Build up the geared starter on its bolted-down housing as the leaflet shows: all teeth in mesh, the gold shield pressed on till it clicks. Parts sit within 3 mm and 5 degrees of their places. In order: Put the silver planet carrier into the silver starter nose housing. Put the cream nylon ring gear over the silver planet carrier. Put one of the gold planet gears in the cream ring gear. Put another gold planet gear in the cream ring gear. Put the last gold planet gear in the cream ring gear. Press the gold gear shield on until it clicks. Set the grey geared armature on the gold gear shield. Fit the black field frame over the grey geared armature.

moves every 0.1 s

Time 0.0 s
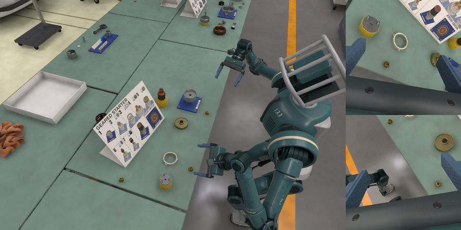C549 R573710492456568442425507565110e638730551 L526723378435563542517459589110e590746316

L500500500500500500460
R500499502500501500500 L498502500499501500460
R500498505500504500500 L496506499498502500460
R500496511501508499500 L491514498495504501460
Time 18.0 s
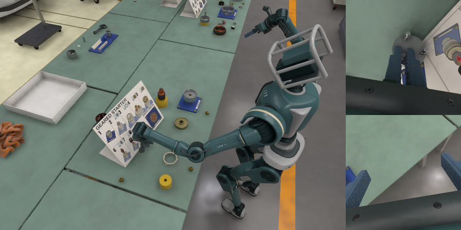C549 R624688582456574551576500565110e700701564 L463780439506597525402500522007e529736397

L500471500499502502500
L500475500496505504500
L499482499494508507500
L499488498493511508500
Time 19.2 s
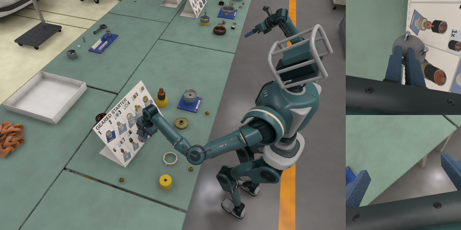C549 R624688582456574551576500565110e700701564 L460762437475597499426482565007e528732390

L497490499492512510500
L498490499492512510500e499493489
L498490499492512510500e500493488
L498490499492512509500e501494489
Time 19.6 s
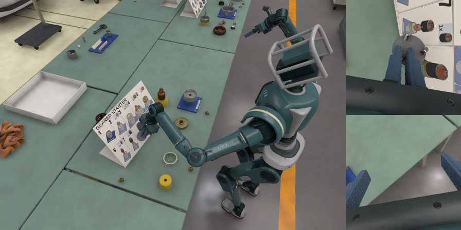C549 R624688582456574551576500565110e700701564 L459758436460591493443481580007e528730386

L498491499492512509500
L497490500491512510500
L498490500491512510500
L498490500492513510500
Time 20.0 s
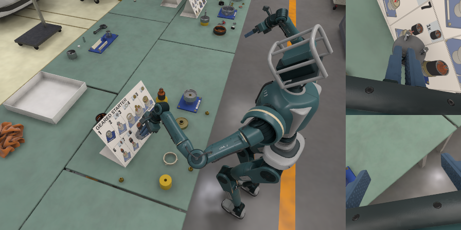C549 R624688582456574551576500565110e700701564 L458754436446584490461486591007e528728382

L498490499492513510500
L498490500492512510500
L498489501492512510500
L498490501492511509500
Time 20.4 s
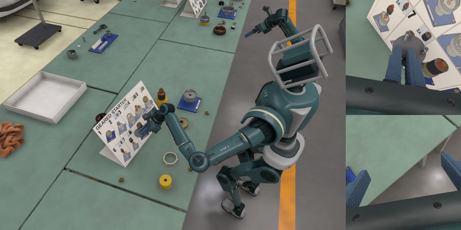C549 R624688582456574551576500565110e700701564 L457750436433573492481493598007e529726376

L498492500493509508500
L499494500496507506500
L500496500498505504500
hold
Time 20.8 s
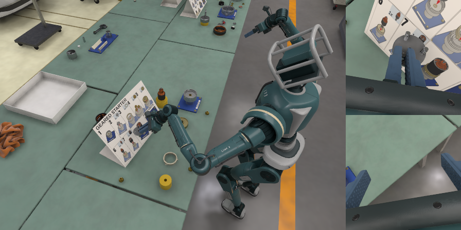C549 R624688582456574551576500565110e700701564 L457747437425566495492499600007e530725373

L500499500499500500500
hold
hold
L502498503500502501500
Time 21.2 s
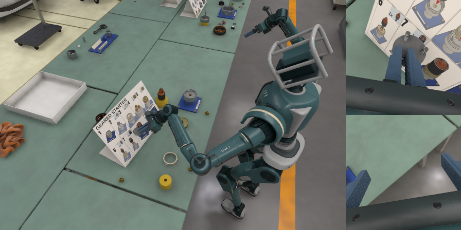C549 R624688582456574551576500565110e700701564 L457747437426567494492500600007e530725373

L504497507500505501500
L507494512500510500500
L510492518500514500500
L513490523500516501500
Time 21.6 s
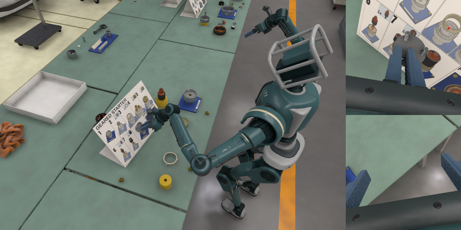C549 R624688582456574551576500565110e700701564 L460745442425566504506501600007e531724372

L515490525501518500500
L515490525501519500500
L515490525500519501500
L515491526500519501500
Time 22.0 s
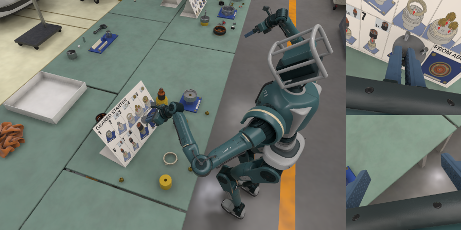C549 R624688582456574551576500565110e700701564 L466741453429566525533500594007e531722371

L516492526500519500500
L516493525500519500500
L517494525500519500500
L517495525501519500500
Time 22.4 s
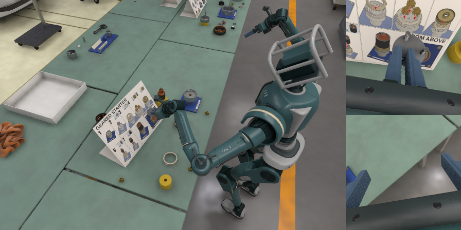C549 R624688582456574551576500565110e700701564 L473738464439567543559501581007e530722371

L517496526501519500500
L517497525500519500500
L517498525500519501500
L517499525501519501500
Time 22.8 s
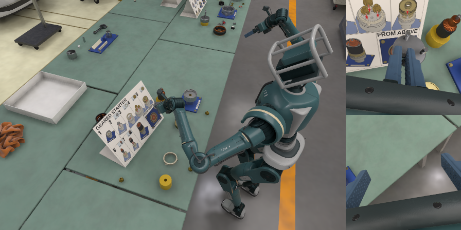C549 R624688582456574551576500565110e700701564 L480737475454567559580501561007e529723375

L518501524501519500500
L518502524500518500500
L518502524500518500500
L518502525500519500500
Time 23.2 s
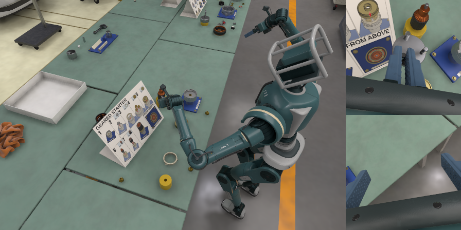C549 R624688582456574551576500565110e700701564 L488738486473567569593500536007e528725380

L518502524500519500500
L519502523501519500500
L519502523501519500500
L518503523500519500500
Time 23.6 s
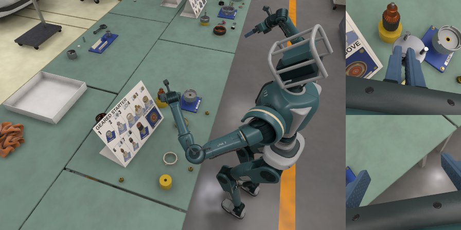C549 R624688582456574551576500565110e700701564 L496740496494567574600500508007e526727389

L518503523500518500500
L519503523501518500500
L518502522501519501500
L518502522500519501500
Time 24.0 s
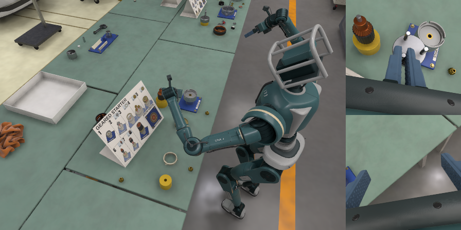C549 R624688582456574551576500565110e700701564 L504741506516567573598500479007e525729401

L518502522500518500500
L518503522500518500500
L518503522501519500500
L518503521501519500500
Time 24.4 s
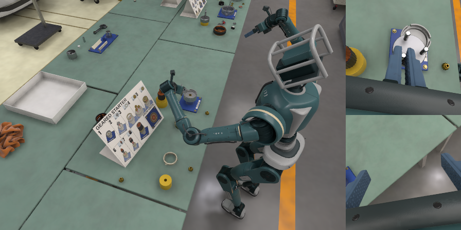C549 R624688582456574551576500565110e700701564 L512743516536567565588500452007e525728415

L518503521500518500500
L518502521500518500500
L517504520500517500500
L513511515500514500500
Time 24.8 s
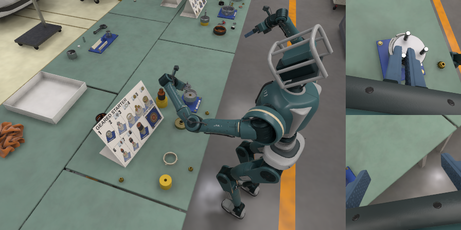C549 R624688582456574551576500565110e700701564 L520744525552567553571500430007e528723432

L508519510501509500500
L503520505501504500500
L501516501
L500508500
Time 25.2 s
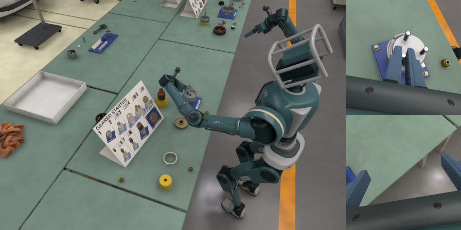C549 R624688582456574551576500565110e700701564 L522752527557566549565500424007e531724438

L500502500500500500500
hold
L500499500
hold
L501500501
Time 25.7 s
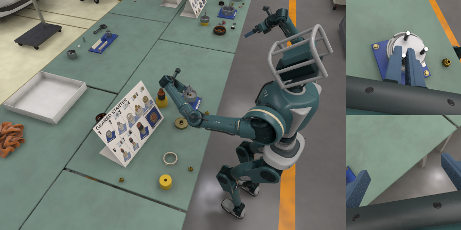C549 R624688582456574551576500565110e700701564 L522753528557567548565500424007e531724438

L503501502
L505502503
L505502503499501499500
L504501502
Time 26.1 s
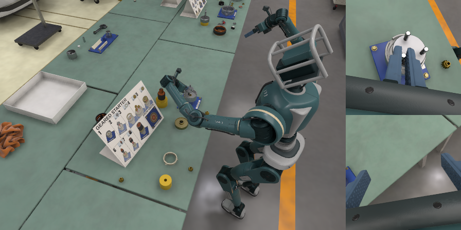C549 R624688582456574551576500565110e700701564 L524754529558567547564499423007e532725439

L504501503
L505502503
L505502503
L503503502
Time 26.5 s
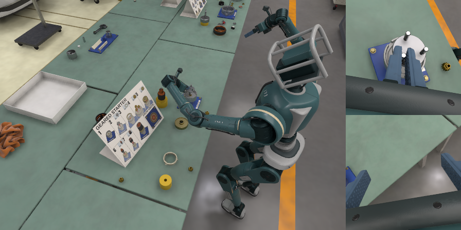C549 R624688582456574551576500565110e700701564 L526755530558567547564499423007e532725439

L502504501
L501505500
L501505500
L500505500
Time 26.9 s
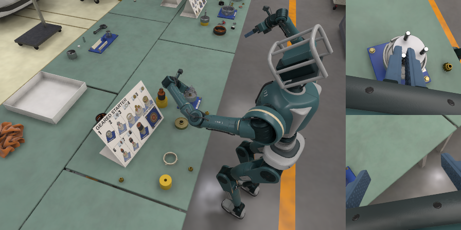C549 R624688582456574551576500565110e700701564 L527757530558567547564499423007e533726440

L500505500
L500505500
L500505500
L500505500
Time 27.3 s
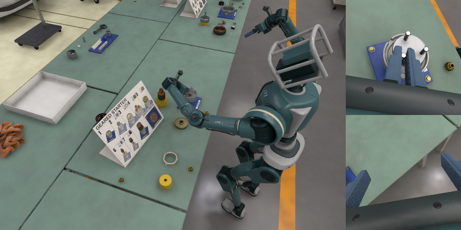C549 R624688582456574551576500565110e700701564 L527760530558567547564499423007e533727440

L500505499
L499505499
L499505500
L500506500
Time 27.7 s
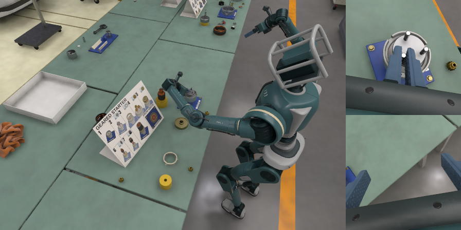C549 R624688582456574551576500565110e700701564 L527762530558566547564499423007e534728440

L500505500
L500505499
L500505499
L500505500
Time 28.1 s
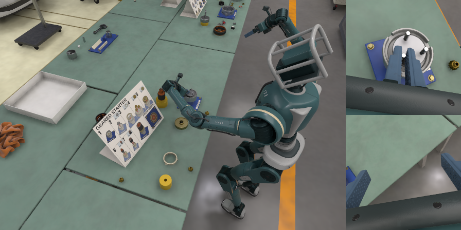C549 R624688582456574551576500565110e700701564 L527765530558566547564499423007e534729440

L499505500
L499505500
L500505500
L500505500
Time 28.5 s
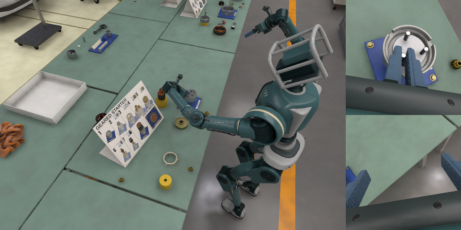C549 R624688582456574551576500565110e700701564 L527767530558566547564499423007e535729440

L500504500
hold
hold
hold
L500500500
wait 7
L500500500500500500510
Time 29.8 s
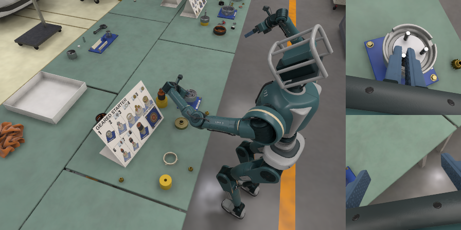C549 R624688582456574551576500565110e700701564 L527767530558567547564499423007e535730441

L500500500500500500508
hold
hold
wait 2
L500497499
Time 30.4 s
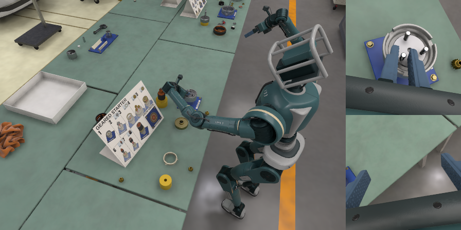C549 R624688582456574551576500565110e700701564 L527767530558567547564499423015e535730441

L499494499
L498488498
L498483498
L499485499
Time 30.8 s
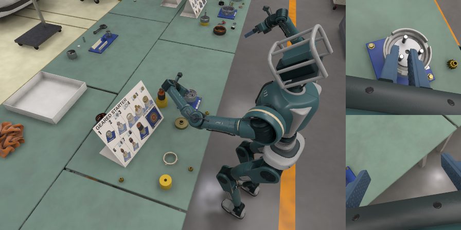C549 R624688582456574551576500565110e700701564 L526762530558567547564499423015e534728439

L499490499
hold
L500498500
hold
L500500500
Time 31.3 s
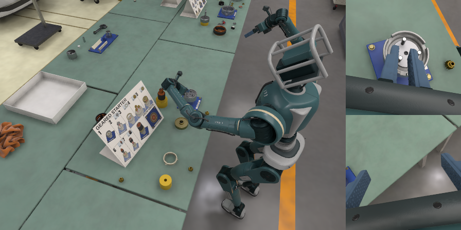C549 R624688582456574551576500565110e700701564 L526760529558567547564499423015e533727439

hold
Le503504502
Le506508504
Le507509505
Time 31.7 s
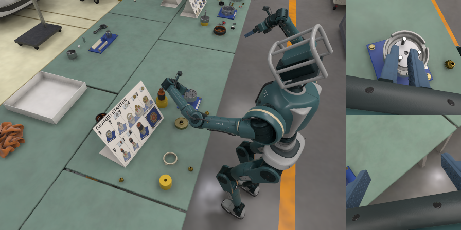C549 R624688582456574551576500565110e700701564 L526760529558566547564499423015e534729440

Le507508505
hold
hold
hold
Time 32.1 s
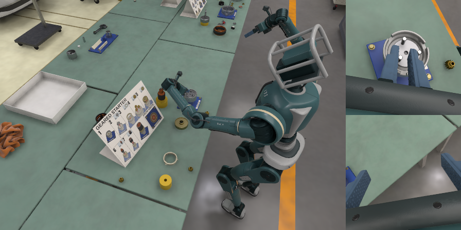C549 R624688582456574551576500565110e700701564 L526760529558567547564499423015e536731441

L501496495500498500540e499508493
L502492489499495500540e498515483
L504486479498491500540
L506478471498488500540
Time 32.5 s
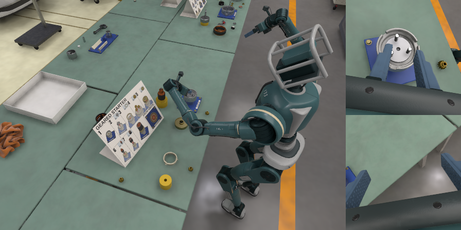C549 R624688582456574551576500565110e700701564 L527755523552568552572498430038e535736434

L506475463498485500540
L506476459497483500540
L504480456497482500540
L502484456497482499535
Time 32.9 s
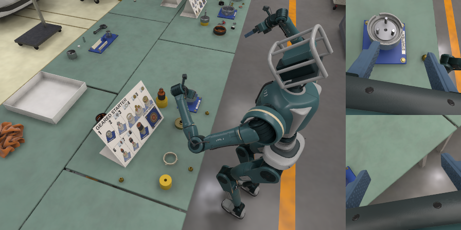C549 R624688582456574550576500565110e700701564 L529746505536570561587497452074e532742412

L500489456497482499500
L497493455497482500500e504502453
L494498455497482500500
L492503455497482499500
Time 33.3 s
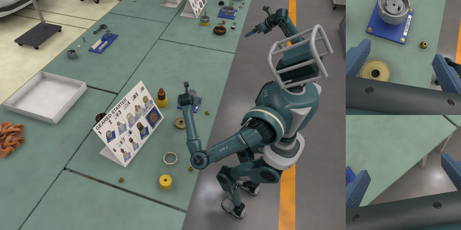C549 R624688582456574550576500565110e700701564 L527743486519572566597495478096e534743391

L489509454497482500500
L487513454497482500500
L485518454497482500500e523490447
L484521454497482500500e527489451
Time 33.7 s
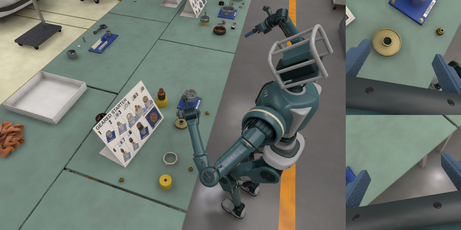C549 R624688582456574550576500565110e700701564 L521749465500575566600495506096e541739367

L483524455497483500500e530490456
L482526455497483500500e533497464
L481527455497482500500e536507473
L481527454497482500500
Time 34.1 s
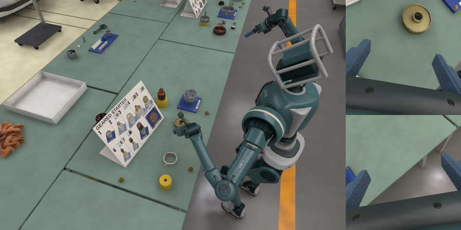C549 R624688582456574551576500565110e700701564 L513760446483577561595496532096e556739350

L481527453496482500500
L481527452496482500500
L481527452497482500500
L482528454497482500500
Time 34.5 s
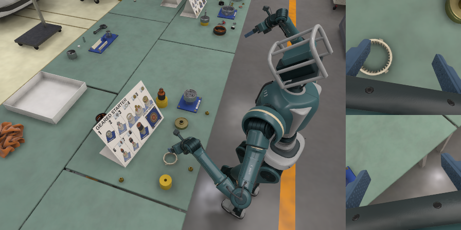C549 R624688582456574551576500565110e700701564 L505771425467580551583498556096e572745345

L483529462497485500500
L484529473498488500500
L487524487499493500500
L492516499499497500500
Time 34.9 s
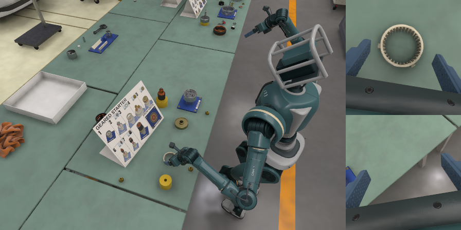C549 R624688582456574551576500565110e700701564 L499782416460581544574500567096e579748345

L497508503
hold
hold
hold
L499502501
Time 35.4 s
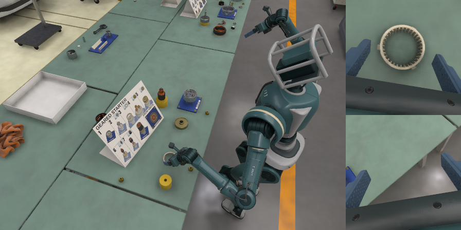C549 R624688582456574551576500565110e700701564 L499783416460581543574500568096e579749346

L497505503
L494509506
L493511507
L494510507
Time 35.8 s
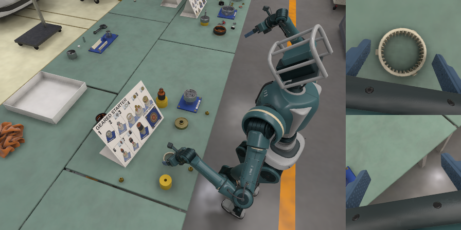C549 R624688582456574551576500565110e700701564 L497786419460581543574500567096e577750348

L496507505
L497504503
L498503501
hold
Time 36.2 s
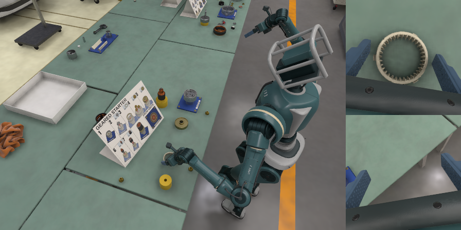C549 R624688582456574551576500565110e700701564 L495789420460581543574500567096e575751349

hold
L500499501500500500460
L500500501500500500460
L500500500500500500460
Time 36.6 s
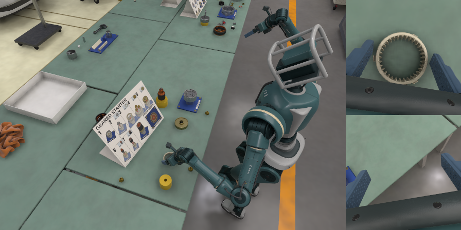C549 R624688582456574551576500565110e700701564 L495789420460581543574500567084e575751349

L500500500500500500460
L501500500500500500490
L500500500500500500490
L500500500501500500490
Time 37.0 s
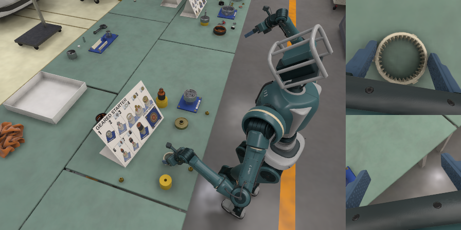C549 R624688582456574551576500565110e700701564 L495789420460581543574500567079e575751349

hold
hold
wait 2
L500495500
L501488501
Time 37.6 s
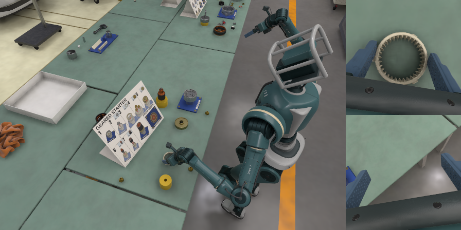C549 R624688582456574551576500565110e700701564 L495787420460581544574500567079e575751349

L502478507
L505472515499501500500
L508473529499502500500
L512478541500503499500
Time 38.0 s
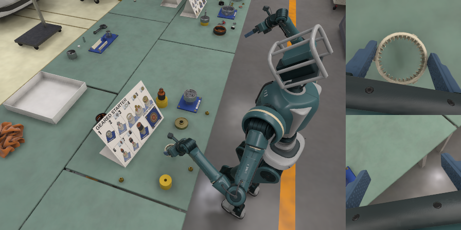C549 R624688582456574551576500565110e700701564 L498776430461581544575500566079e569749350

L514480546501503499500
L515480546500503500500
L515480546500503500500e471504528
L514480546501503500500e473508535
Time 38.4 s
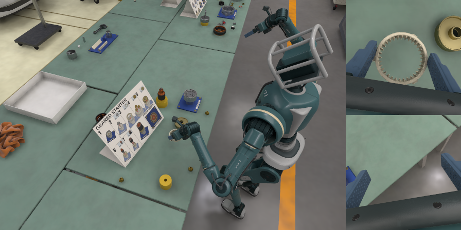C549 R624688582456574551576500565110e700701564 L504768450463581546578500563079e556749359

L514480546501503500500e474509539
L515480546500504500500e475508544
L514480546500504500500
L514481547501503500500
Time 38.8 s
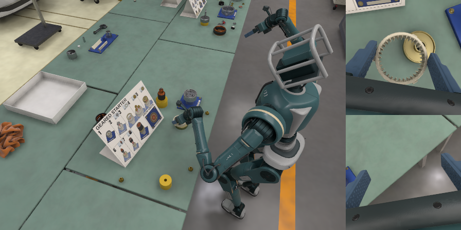C549 R624688582456574551576500565110e700701564 L511759470465581547581500559079e545752378

L514482547501503499500
L515483547500503500500
L515485548500503500500
L515487549501503500500e489490546
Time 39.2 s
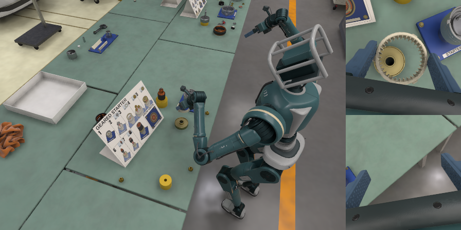C549 R624688582456574551576500565110e700701564 L517752491467581549583500556079e539752401

L515491549501503500500e490487542
L515495549500503500500e491483539
L515500549500503500500e497487538
L515505549501503500500
